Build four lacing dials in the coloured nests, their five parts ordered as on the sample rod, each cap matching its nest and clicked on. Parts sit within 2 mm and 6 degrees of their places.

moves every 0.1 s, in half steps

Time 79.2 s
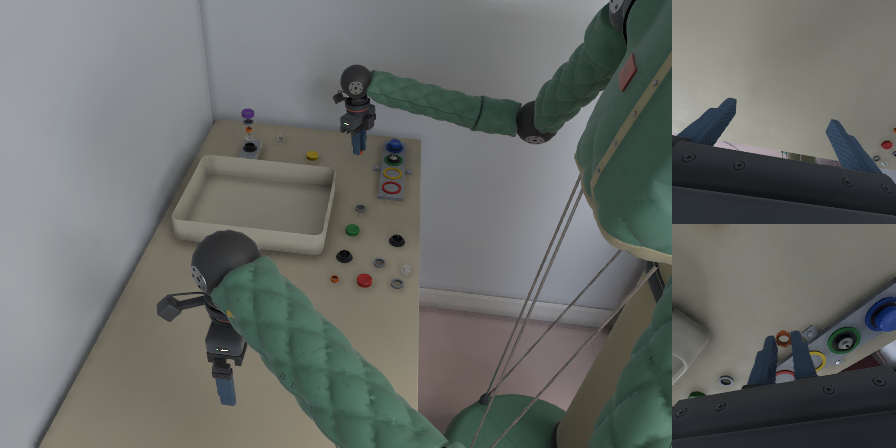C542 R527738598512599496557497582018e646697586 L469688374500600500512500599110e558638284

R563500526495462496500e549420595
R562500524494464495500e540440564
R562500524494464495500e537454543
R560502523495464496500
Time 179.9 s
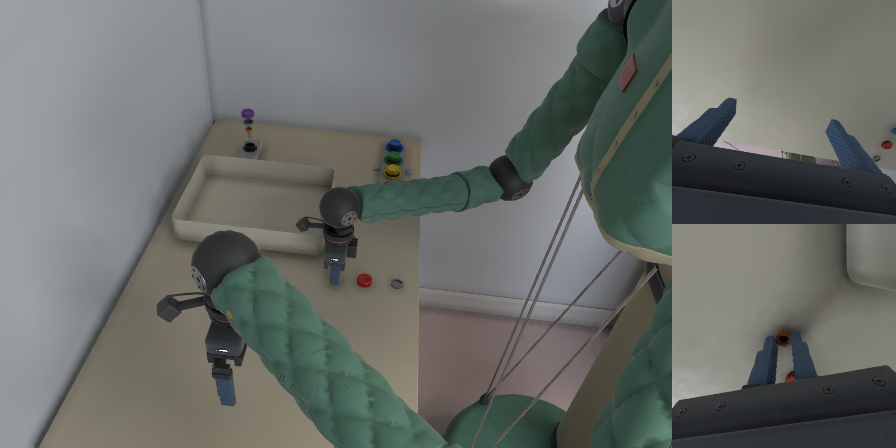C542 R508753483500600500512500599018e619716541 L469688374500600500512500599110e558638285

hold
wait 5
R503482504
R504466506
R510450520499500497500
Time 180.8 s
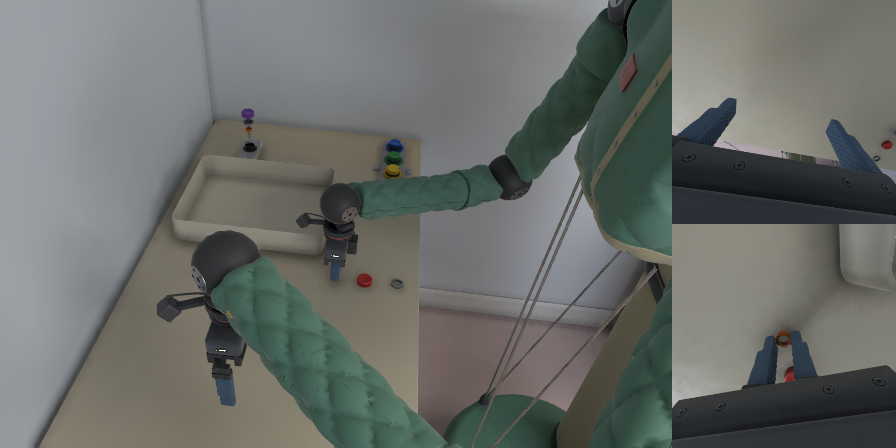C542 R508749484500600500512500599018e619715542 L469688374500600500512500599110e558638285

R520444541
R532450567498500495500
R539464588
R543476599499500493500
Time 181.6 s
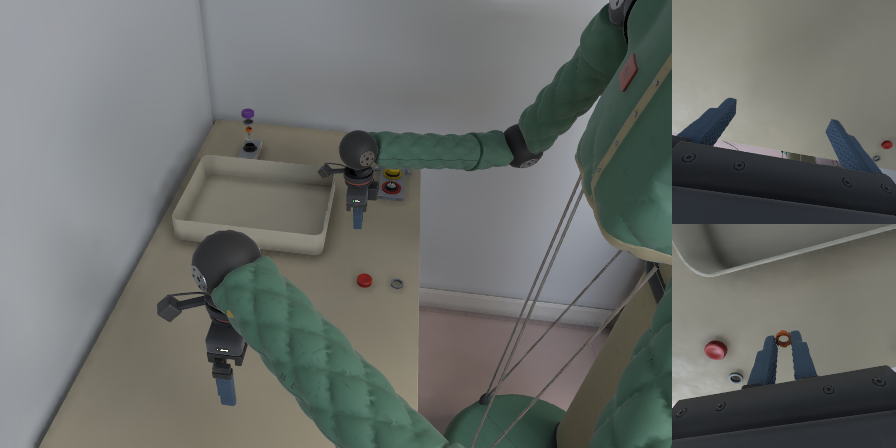C542 R523737519507600500512500599018e632706571 L469688374500600500512500599110e558638285

R543498599498500495500e531448591
R545498600498500495500
R545498600498500495500
R544500597500502496500
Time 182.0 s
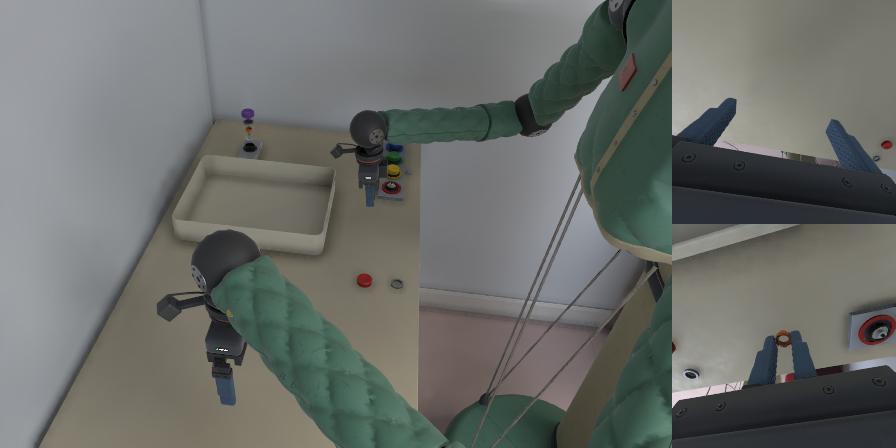C542 R531737538511599498511501599018e642695589 L469688374500600500512500599110e559638284

R543500594501500494500
R540502591501500494500
R536502585501500494500
R534504572498500495500
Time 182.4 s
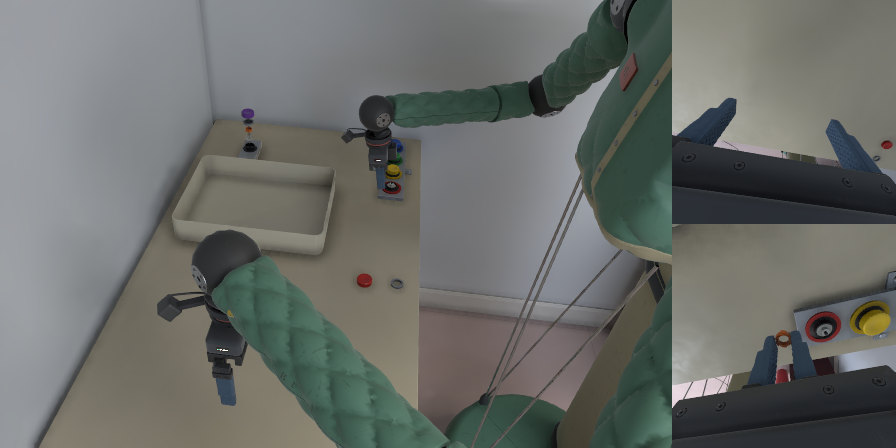C542 R539738558515599498512500599018e652686599 L469688374500600500512500599110e558638285

R529504563498500495500
R524506547500500496500
R518510536502500496500
R516514517501500498500
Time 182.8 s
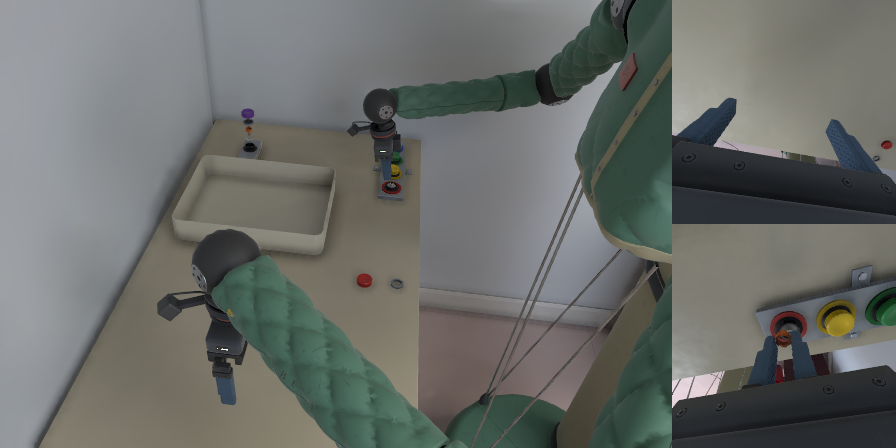C542 R545740572519598497512500599018e657681604 L469688374500600500512500599110e558638285

R515516505
R509510500
hold
R503498499
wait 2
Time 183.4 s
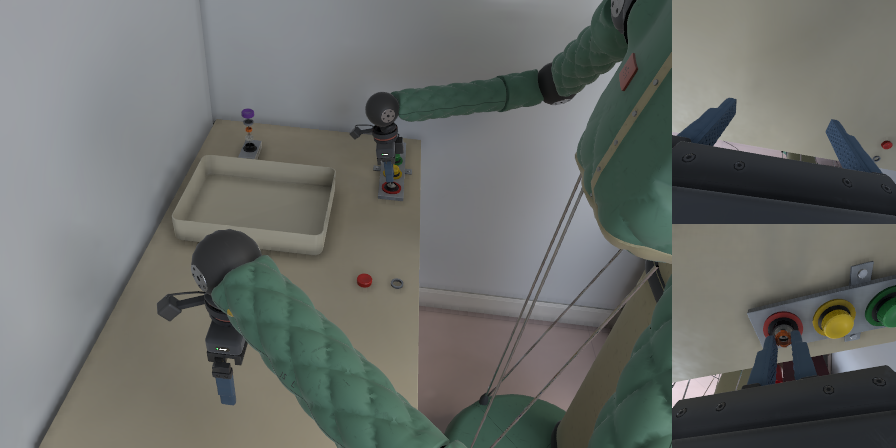C542 R546743572520598498512500599018e658681604 L469688374500600500512500599110e558638285

hold
hold
R501496498
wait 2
R503498499
hold
R504500500
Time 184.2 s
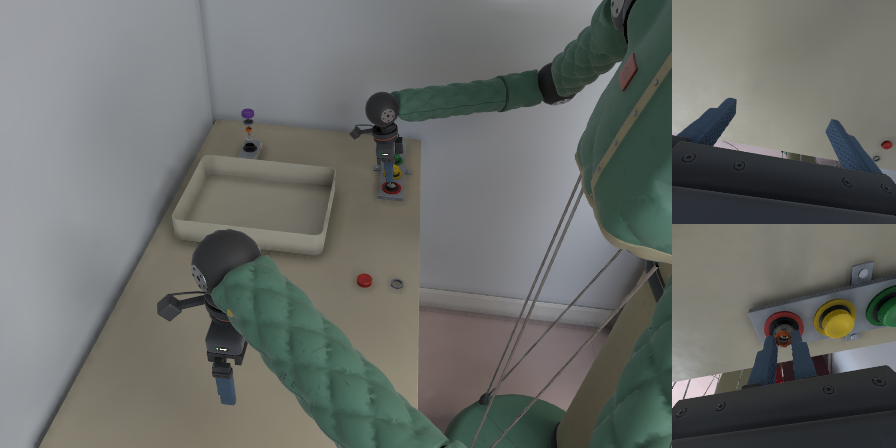C542 R546743572520598498512500599018e658681604 L469688374500600500512500599110e558638285

R507504499
R507508499
R507508499
R504508500
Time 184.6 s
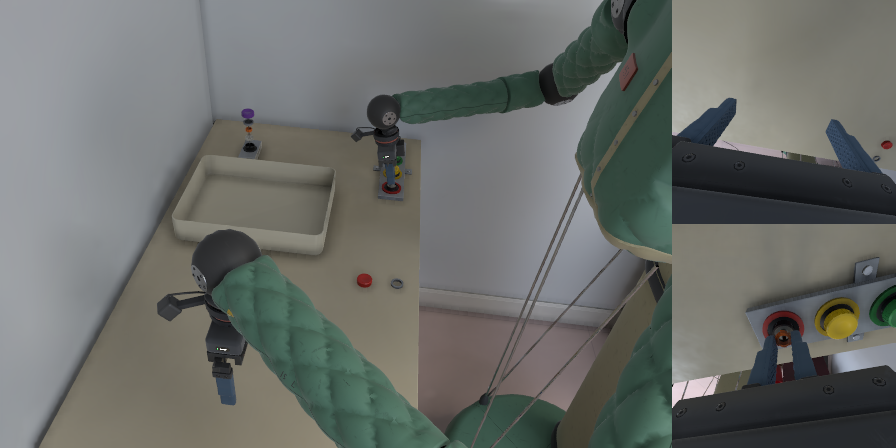C542 R548745572520598498512500599018e659681604 L469688374500600500512500599110e558638285

R502508501
R503504499
R503500499
R505500498
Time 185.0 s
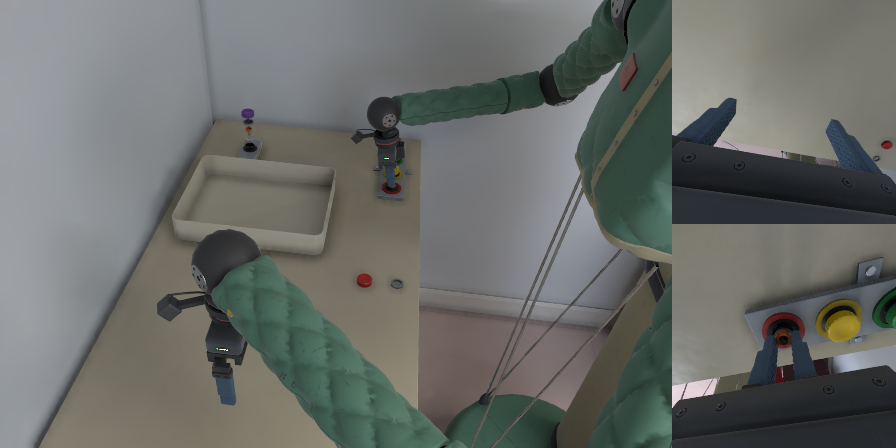C542 R548746572520598498512500599018e660681604 L469688374500600500512500599110e558638285

R509500500
R509500500500500504500
R504500500502500514500
R503504499504500524500
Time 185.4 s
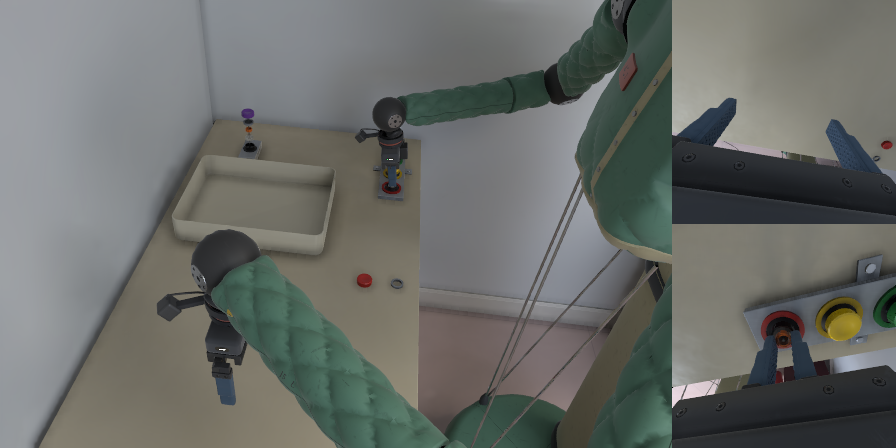C542 R549746572515599498512500599018e663680604 L469688374500600500512500599110e558638285

R501506498504500529500
R502504501503500521500
hold
R500498500501500503500
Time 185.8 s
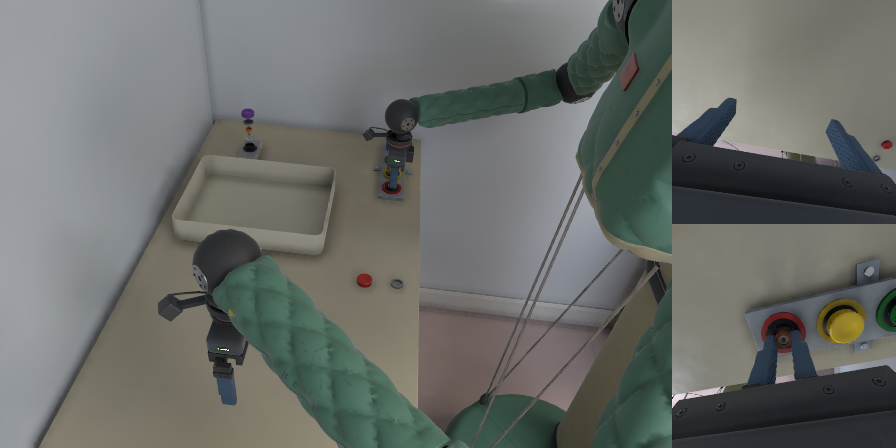C542 R549747572500600500512500599018e670679604 L469688374500600500512500599110e558638285

hold
R500498500500500500510
hold
hold
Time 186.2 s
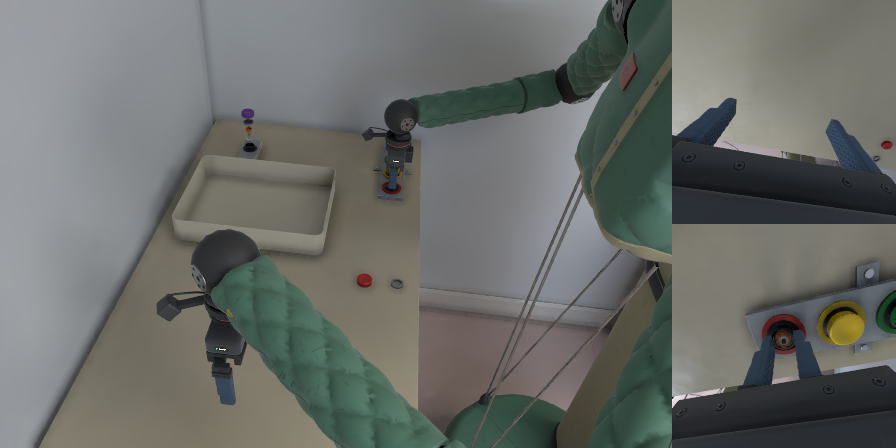C542 R548748572500600500512500599024e670679604 L469688374500600500512500599110e558638285

hold
hold
R503488499
R503470499
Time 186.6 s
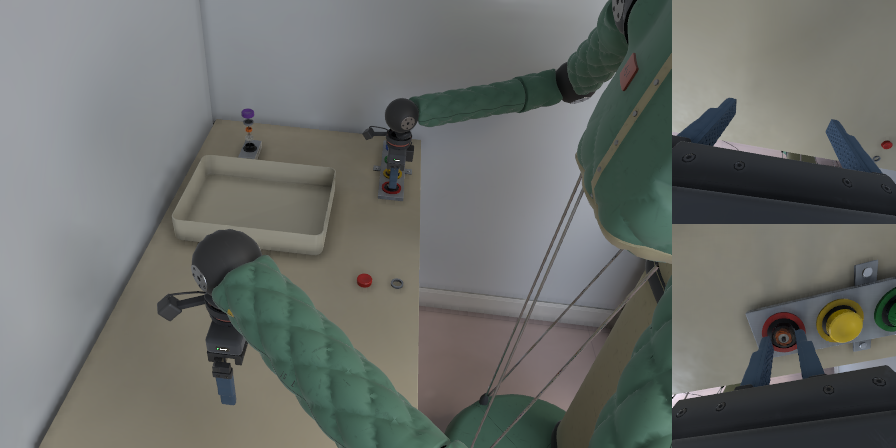C542 R548746572500600500512500599028e670679604 L469688374500600500512500599110e558638285

R502464479
R499470444500500500518e481526480
R498482414
R496488395
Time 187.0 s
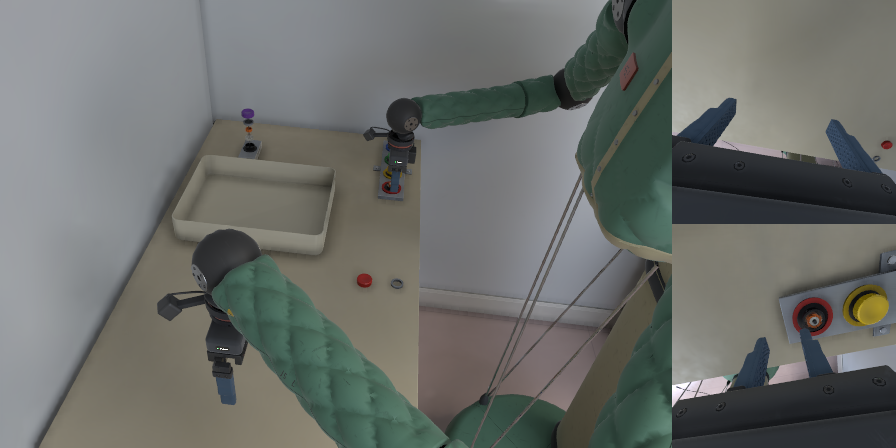C542 R548741558500600500512500599046e668682601 L469688374500600500512500599110e558638285

R496492386
R496494386
R496496389
R498498390
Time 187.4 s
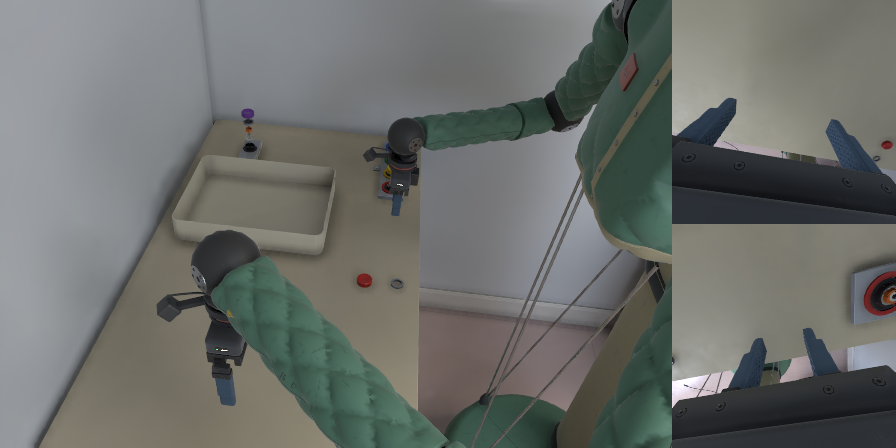C542 R547740533500600500512500599046e661693590 L469688374500600500512500599110e558638285

R498496390
R496498391
R496500389
R496500389
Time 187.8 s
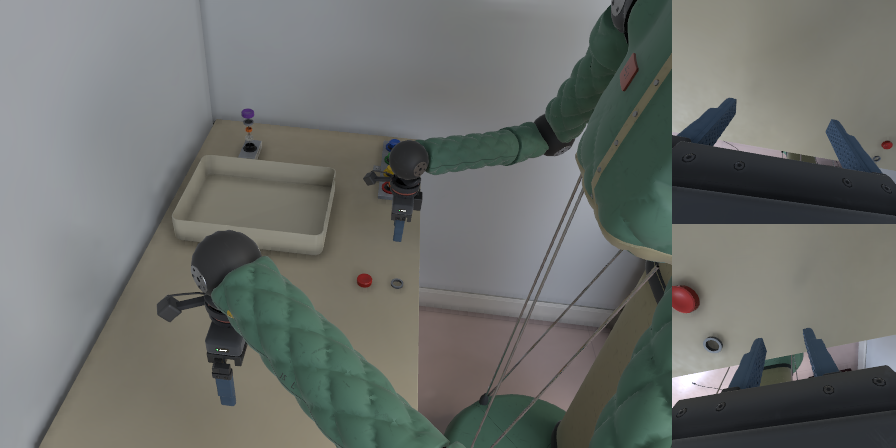C542 R546740508500600501512499599046e653704576 L469688374500600500512500599110e558638285

R498502390
R496504394
R497508401
R498514419
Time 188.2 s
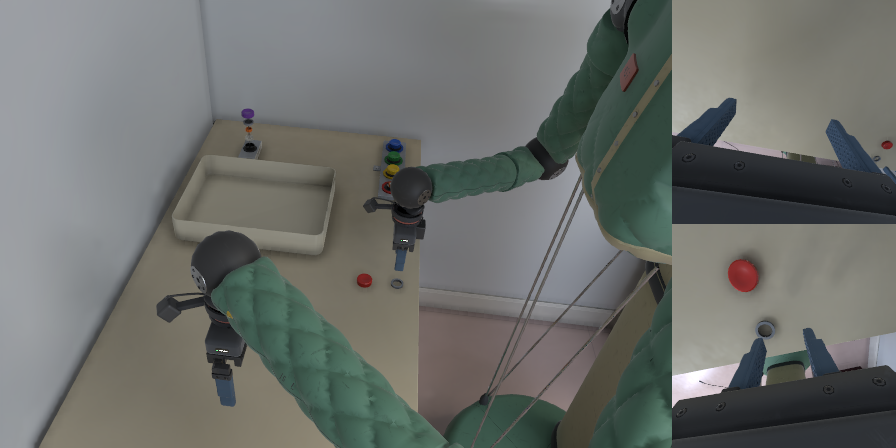C542 R545742485500600501512499599046e646712560 L469688373500600500512500599110e558638285

R500518445
R502522479
R503516499
R503506504
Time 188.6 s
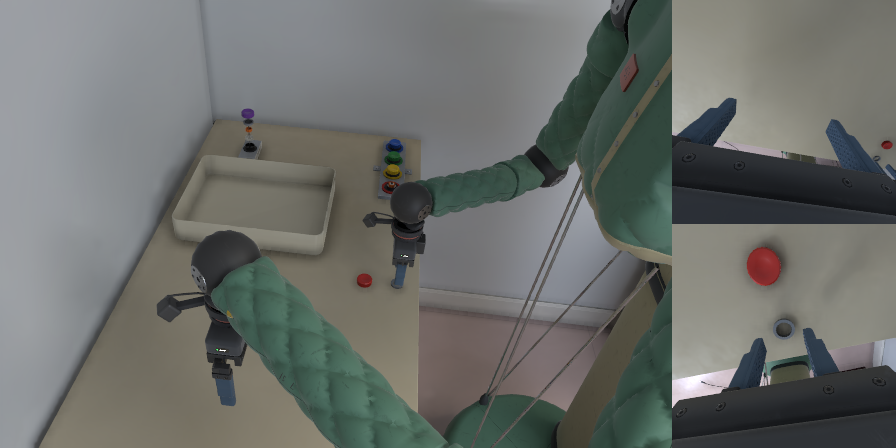C542 R545746481500600500512500599046e645714554 L469688374500600500512500599110e558638285

hold
hold
R502502501
R502518501499500502500
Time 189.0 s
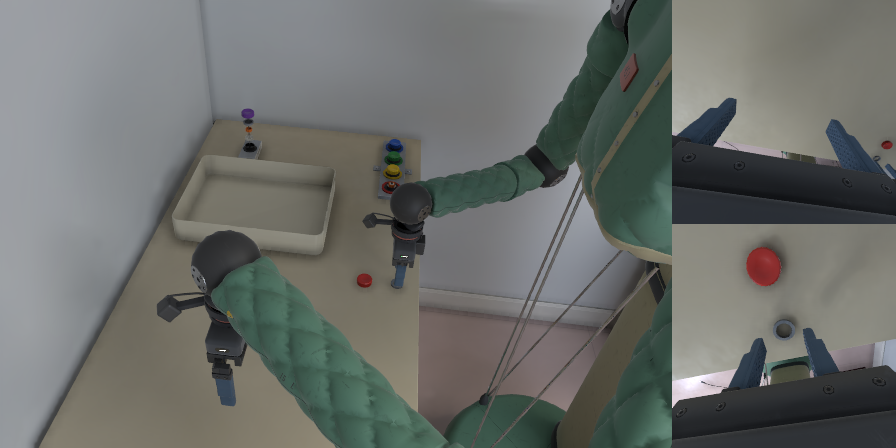C542 R545746481500600500512500599046e645714554 L469688374500600500512500599110e558638285

R501532503
R501530503
R502520501
hold
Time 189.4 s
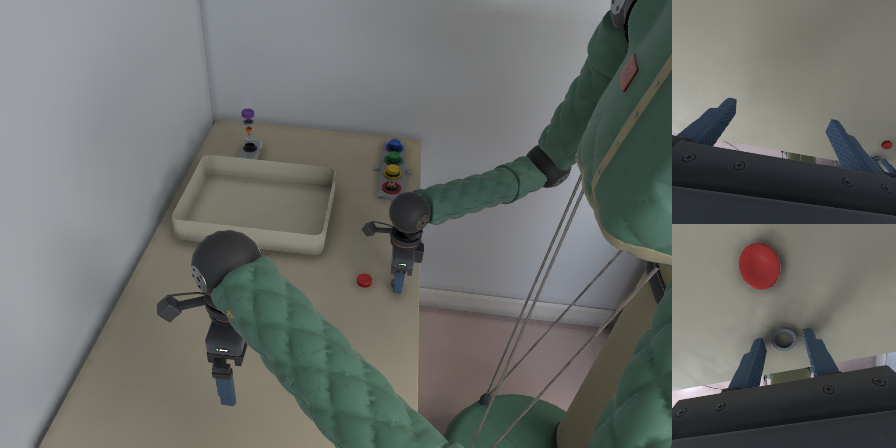C542 R545753481500600500512500599046e647714554 L469688374500600500512500599110e558638285

R502500501
R502498501498500499469
hold
hold
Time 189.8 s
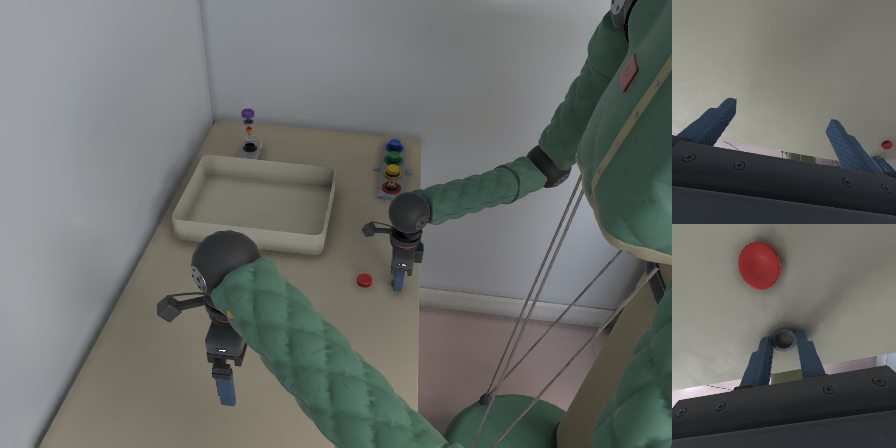C542 R545753480500600499512501599029e647714554 L469688374500600500512500599110e558638285

hold
R501498503
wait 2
R502498501
hold
R502496501
R502482501
R502466505
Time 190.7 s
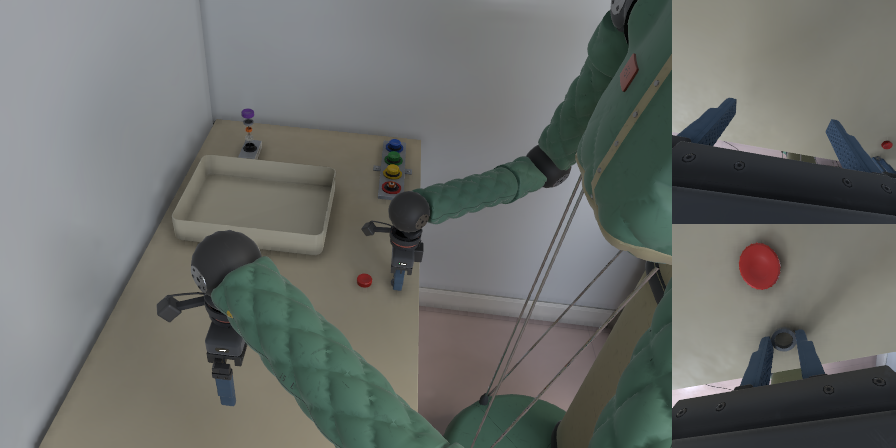C542 R545751481500600499512501599029e647714554 L469688374500600500512500599110e558638285

R502454523
R502448546
R501456572499500497500
R499468593500500496500
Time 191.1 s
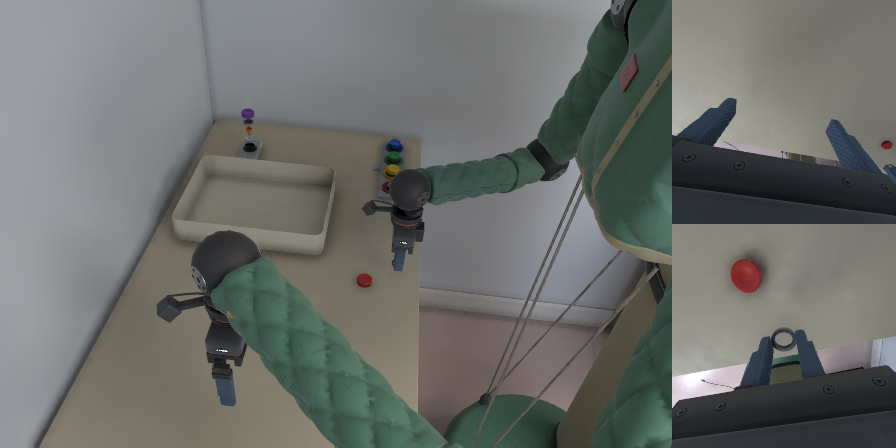C542 R545742490501600499512501599029e647712561 L469688374500600500512500599110e558638285

R499480602500500496500
R501486603500500496500
R501490603500500496500
R500494600500500496500
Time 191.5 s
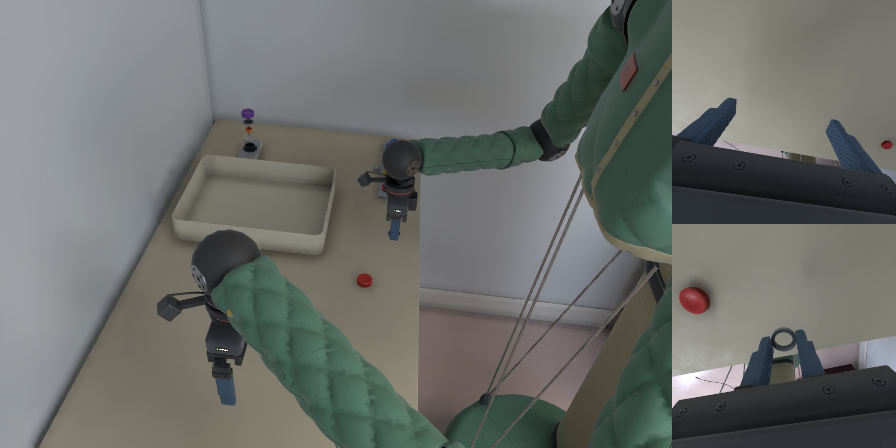C542 R544739512504600498512501599029e650705574 L469688374500600500512500599110e558638285

R501496603
R501498603502500496500
R500500605500500496500
R499500602500500496500
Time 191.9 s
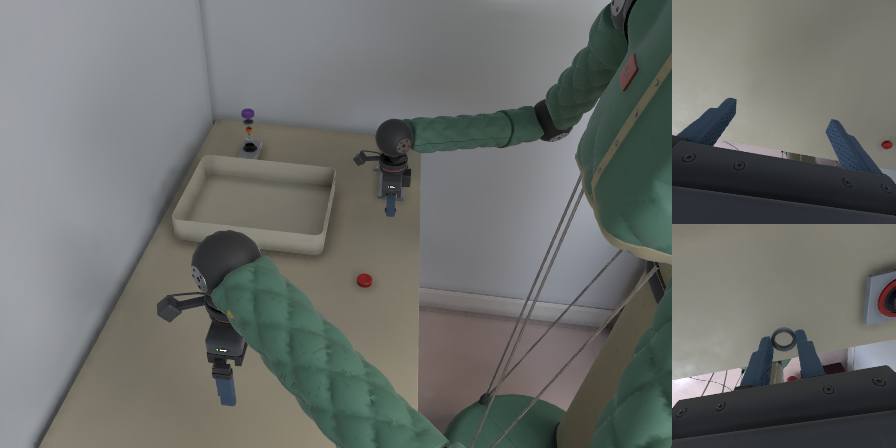C542 R543739534507600499512501599029e654697586 L469688374500600500512500599110e558638285

R498500604500500496500
R499500602
R500500596499500497500
R500500587500500496500
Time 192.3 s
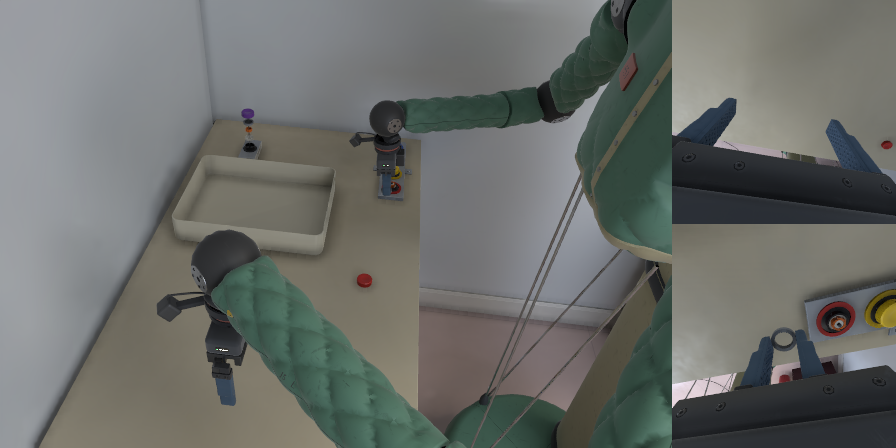C542 R542739556510599498512501599029e657688596 L469688374500600500512500599110e558638285

R501502574
R500504563501500498500
R502508550500500496500
R504510538
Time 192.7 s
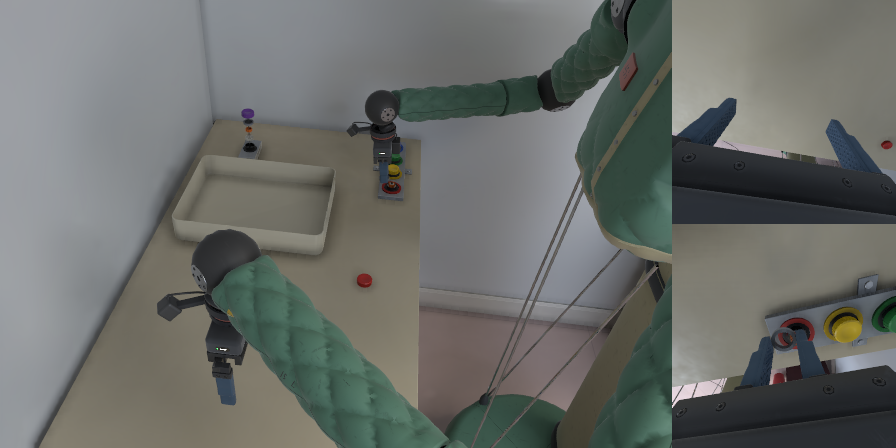C542 R542740569513599498512501599029e658684601 L469688374500600500512500599110e558638285

R510510520
R518510504
R514506498
hold
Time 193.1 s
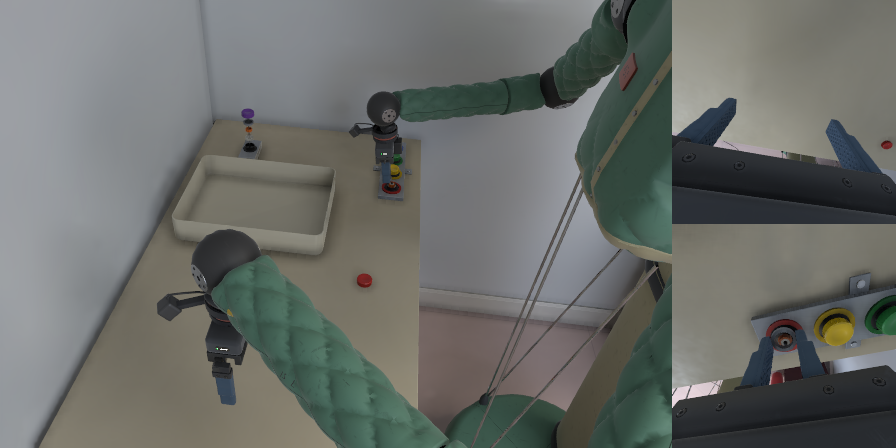C542 R544743573514599498512500599029e660682602 L469688374500600500512500599110e558638285

hold
hold
R503498499
R507500499
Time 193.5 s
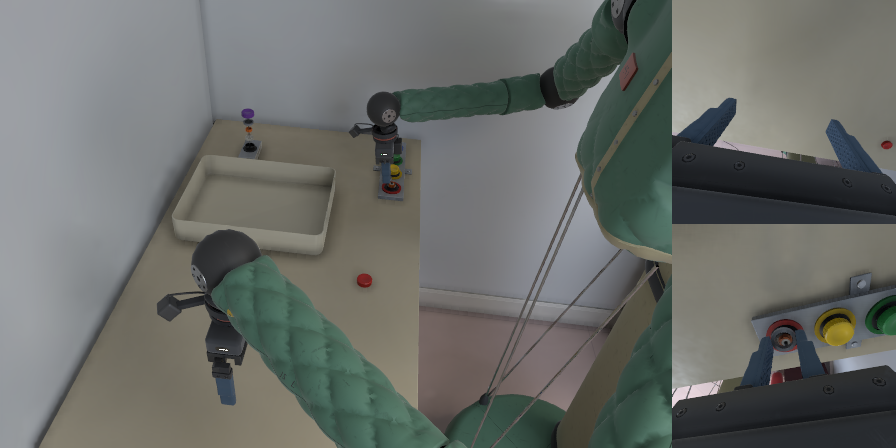C542 R544743572514599498512500599029e660683602 L469688374500600500512500599110e558638285

R510502498
R513504497
R513504497
R512504499
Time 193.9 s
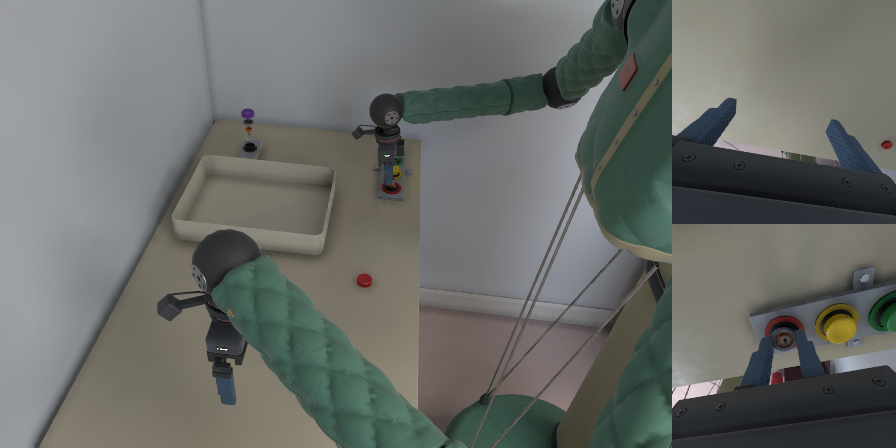C542 R546744572514599498512500599029e662682602 L469688374500600500512500599110e558638285

R510502498
R510502498
R507504499
R503504499
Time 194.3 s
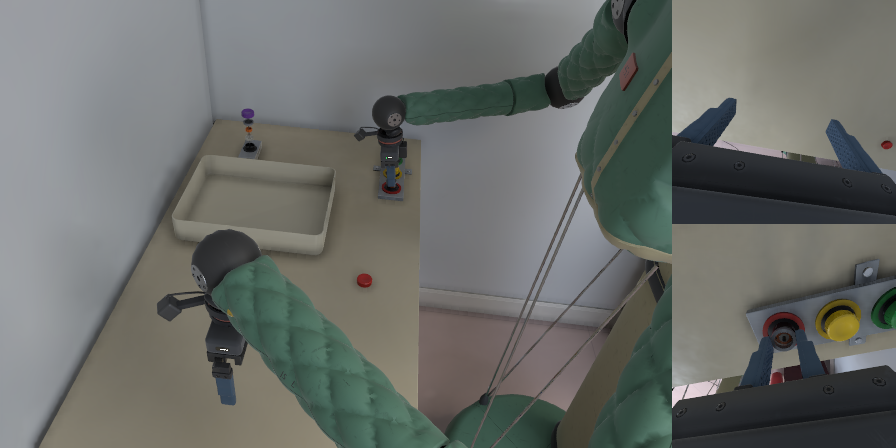C542 R548745572514599498512500599029e663682602 L469688374500600500512500599110e558638285

R503502499
R504500500
R507500499
R507500499501500503500
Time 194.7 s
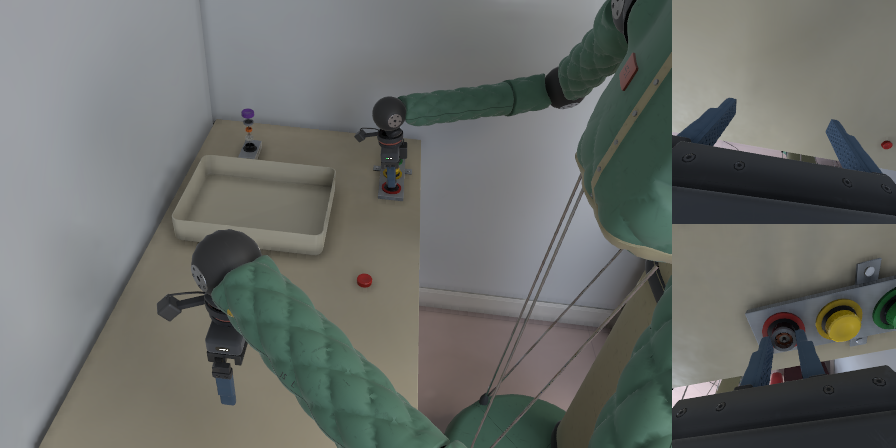C542 R548746572514599498512500599029e664682602 L469688374500600500512500599110e558638285

R504500500501500507500
R503502499500500509500
R503506499
R500508500
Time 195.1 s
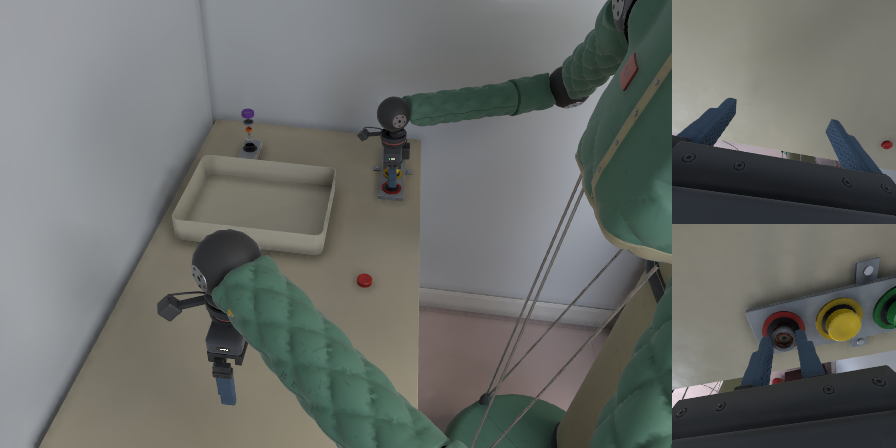C542 R548746572509600499512500599029e666681602 L469688374500600500512500599110e558638285

hold
R498506499500500504500
R499502502502500510500
R504502502501500512500
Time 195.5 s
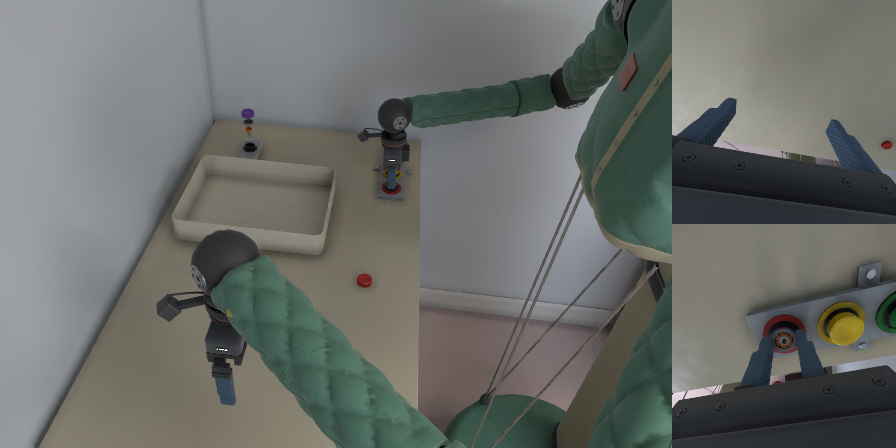C542 R548747572506600499512500599029e667682602 L469688374500600500512500599110e558638285

R504502500501500512500
R503502499502500510500
R503500499
hold
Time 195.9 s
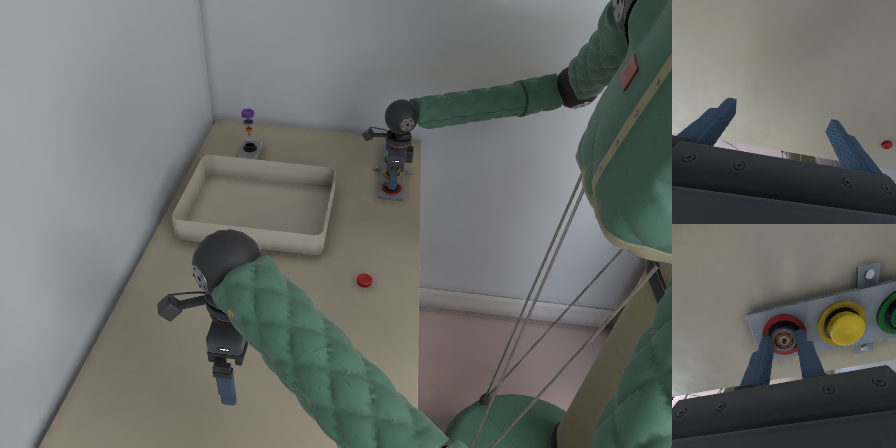C542 R548748572499600500512500599029e671681601 L469688374500600500512500599110e558638285

R502500501
hold
R502500501500500500510
hold
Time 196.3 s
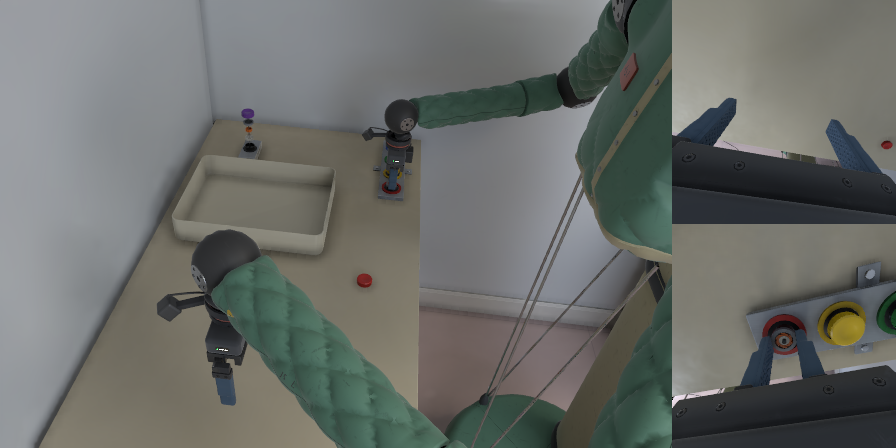C542 R548748572500600500511500599029e671681601 L469688374500600500512500599110e558638285

hold
hold
R502490501
R503472499
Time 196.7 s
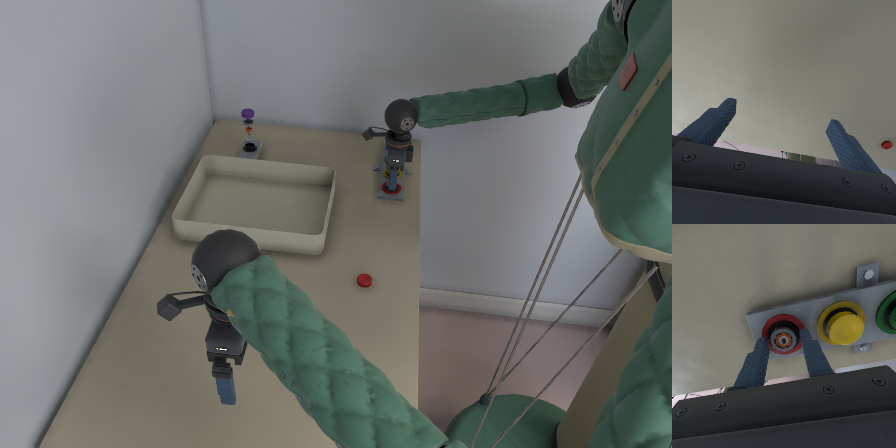C542 R548747572500600500511500599039e671681602 L469688374500600500512500599110e558638285

R499462488
R491466460e474522485
R484476432500500500513
R480488414
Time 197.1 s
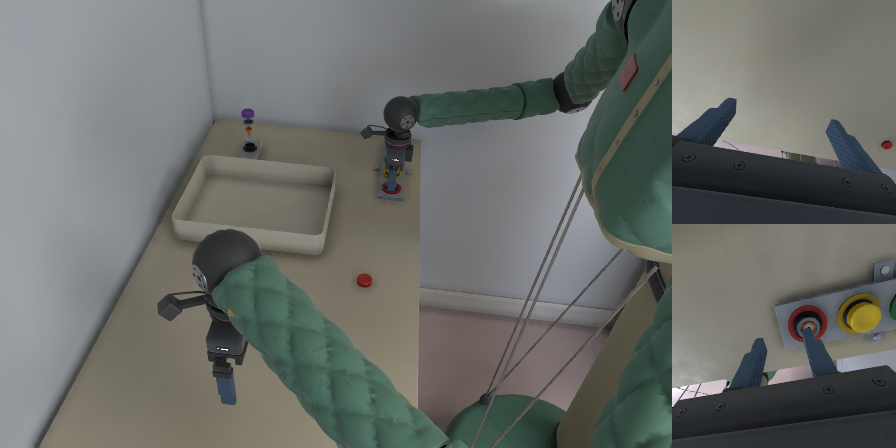C542 R546741561500600500511500599052e668684599 L469688374500600500512500599110e558638285

R475490405
R476494404
R478496404
R478496404
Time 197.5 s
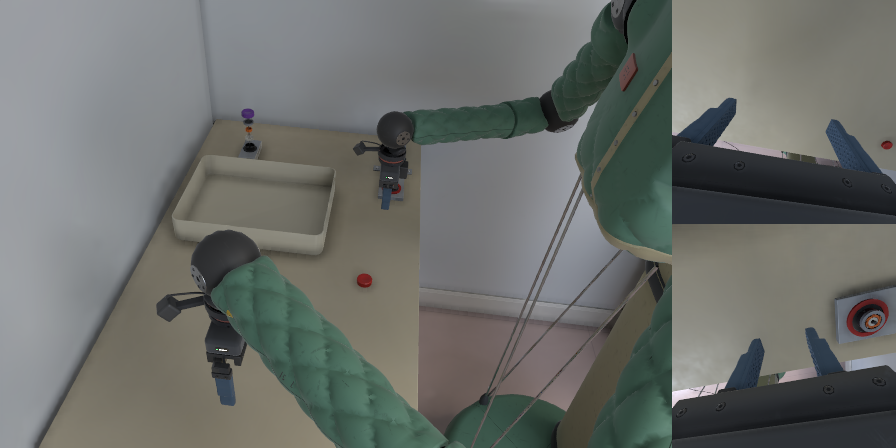C542 R540740540500600500512500599052e658694590 L469688374500600500512500599110e558638285

R476496404
R476498404
R478500404
R477498406
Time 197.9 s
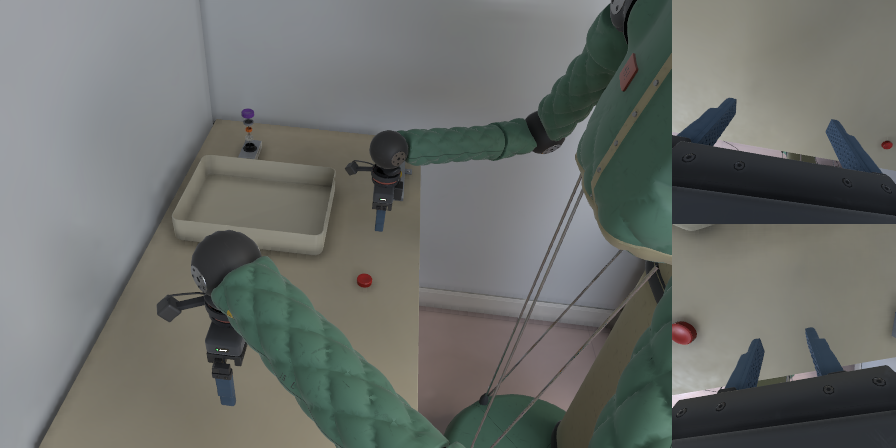C542 R535740518500600500512500599052e648703577 L469688374500600500512500599110e558638285

R477498406
R476500404
R476502404
R477502406
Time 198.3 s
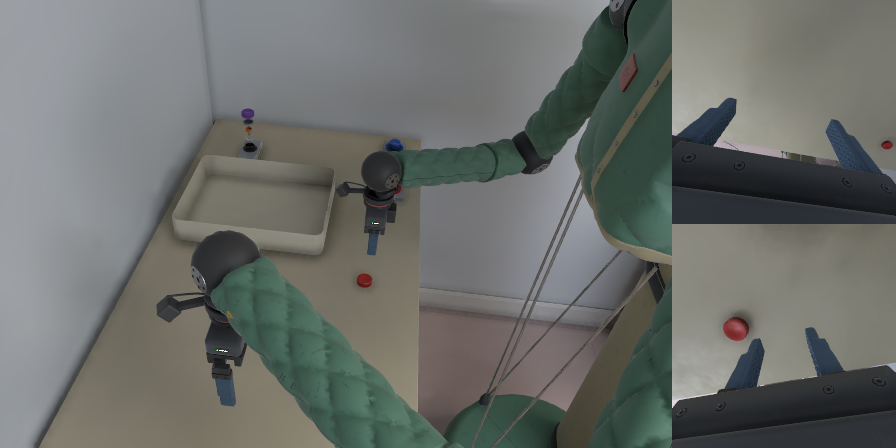C542 R529740497500600500512500599052e637710563 L469688374500600500512500599110e558638285

R480506410
R482512422
R488518447
R495520473
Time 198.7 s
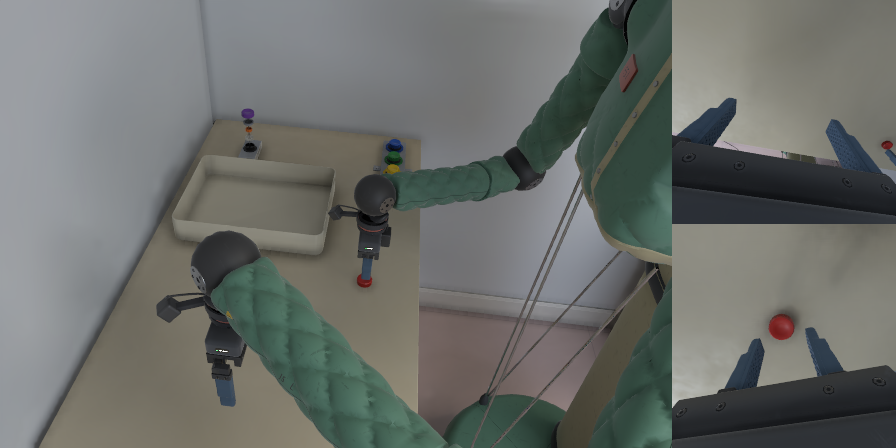C542 R526744482500600500512500599052e630714551 L469688373500600500512500599110e558638285

R500518496
hold
hold
hold
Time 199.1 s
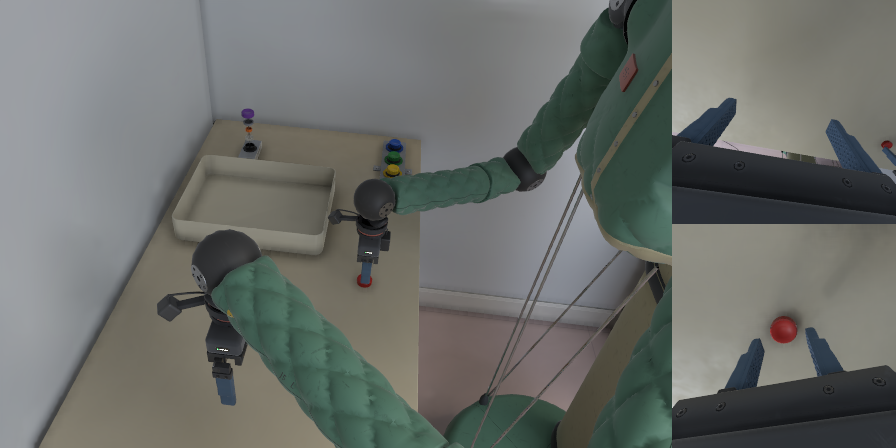C542 R526746482500600500512500599052e630715550 L469688374500600500512500599110e558638285

R502518501
R501536503
R501532503
R502520501
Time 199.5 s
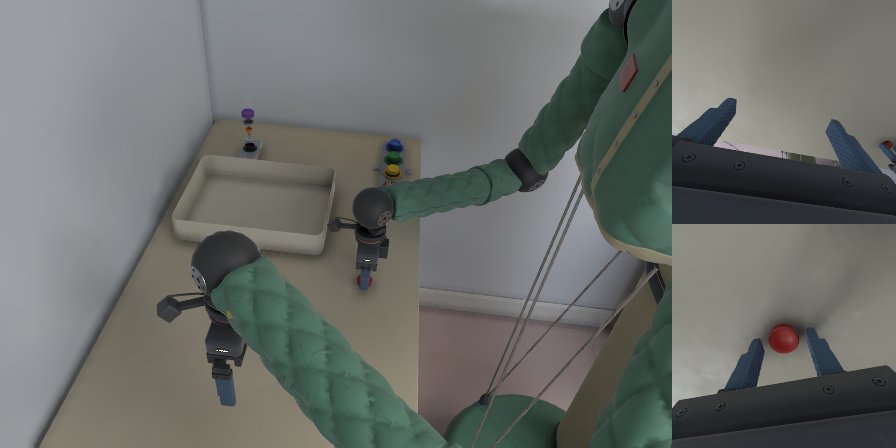C542 R525752482500600500511500599052e631715550 L469688373500600500512500599110e558638285

hold
R504500502
R504498502500500500469
hold
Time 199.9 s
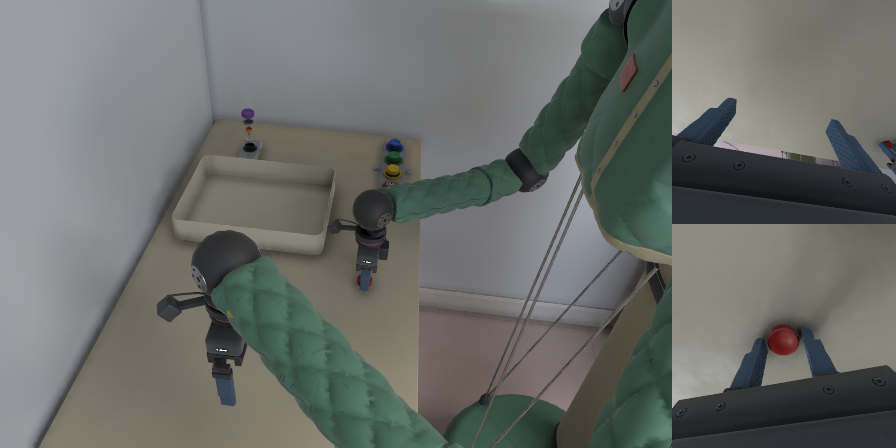C542 R526753482500600500511500599036e632715550 L469688374500600500512500599110e558638285

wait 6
R501498503
hold
hold
hold
R503484504
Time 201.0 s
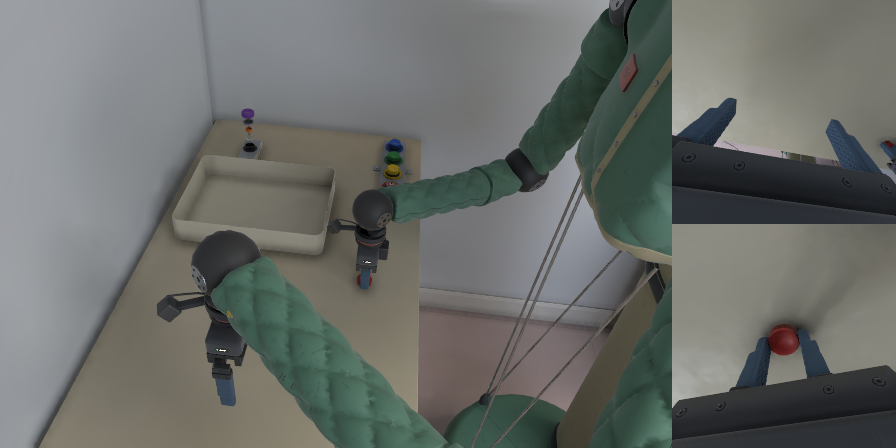C542 R526753482500600500511500599035e632715550 L469688374500600500512500599110e558638285

R504466506
R506450521
R511444541499500497500
R518452567
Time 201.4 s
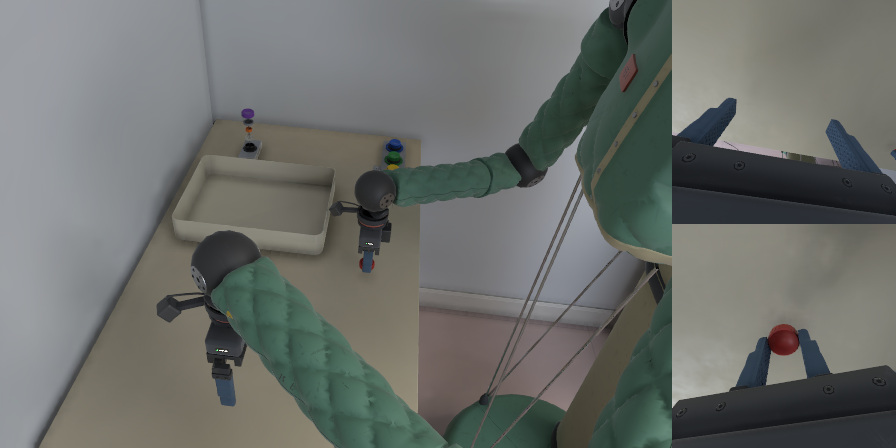C542 R527742488501600499511500599035e631714553 L469688374500600500512500599110e558638285

R522462587500500496500
R523474598500500496500
R525484599500500496500
R525490604500500496500
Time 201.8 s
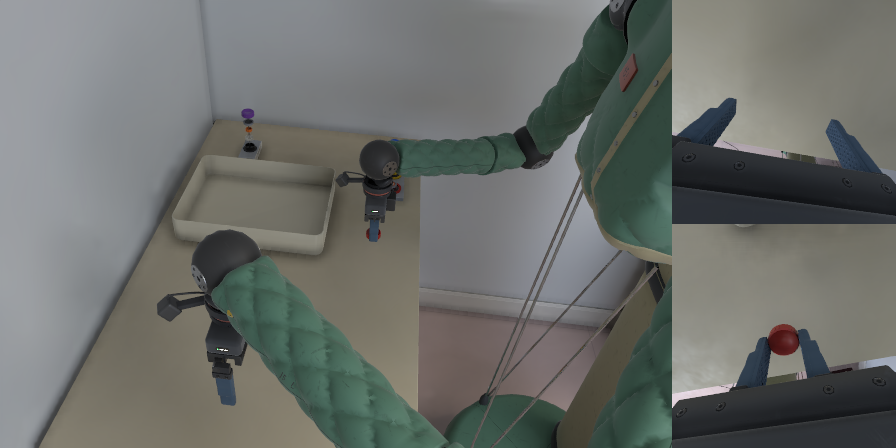C542 R532737510504600499511500599035e638708567 L469688374500600500512500599110e558638285

R525494599500500496500
R524496601500502496500
R524498601
R525498604499500497500
